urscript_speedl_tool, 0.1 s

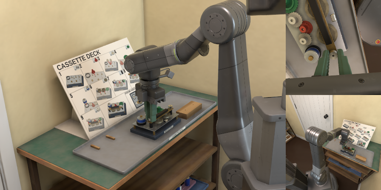R 3 650 1285, 0 100 0, 63 0 -78, 16. Base. Camera 1531, -2 40 92, 100 4 0

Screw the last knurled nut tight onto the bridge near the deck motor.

speedl(in_tool([0.000, 0.000, 0.000, 0.02, -0.04, 1.99]), a=5)
rq_move(235)
set_base([0.000, 0.000, 0.00])
